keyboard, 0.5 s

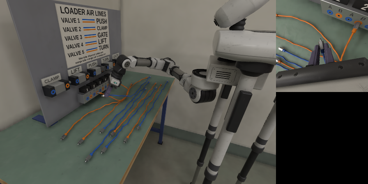R -181 398 774, -48 87 -12, -23 1 97, 14. Base. Camera 503, 1 44 90, 100 -2 0

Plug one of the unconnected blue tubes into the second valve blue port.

> a26 r3 w36 e20 x14
